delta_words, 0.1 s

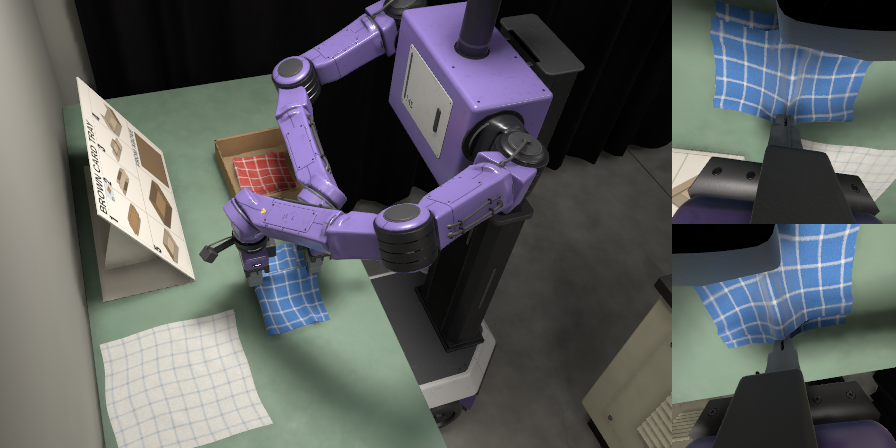R 26 1129 863, -4 100 -1, -29 0 96, 2. L -96 1130 824, 3 100 1, 30 0 -95, 2. Base. Camera 1185, 5 75 66, 100 -7 0

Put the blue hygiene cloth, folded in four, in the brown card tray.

R up 28 away 1 tipaway 0 open 1 L left 1 up 29 tipaway 0 open 1 B500500500
